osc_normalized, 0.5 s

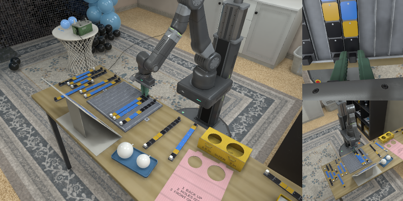R 439 -154 30, 0 0 -100, 2 -100 0, 17. Base. Camera 1175 572 841, -57 -52 -64, -69 72 2

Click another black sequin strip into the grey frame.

[0.299, 0.002, 0.063, 0.000, 0.000, 0.000, 0.69, 0.000, 0.000, 0.000]
